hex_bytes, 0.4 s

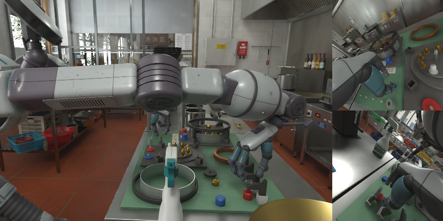R 277 362 685, -2 100 0, -97 -2 -22, 45, tips 21 25 154, 30 91 155, 6 91 155. L -22 386 1175, 4 100 1, -88 4 -47, 15, tips 21 -33 153, 23 -83 155, 8 -54 93. Camera 466, 0 22 97, 100 -1 0

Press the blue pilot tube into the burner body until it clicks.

7F38018037FD7FE7F39E18008008008008008008008008007F68068FE80C7F87FEEE48027CB80580B8377FF800800800
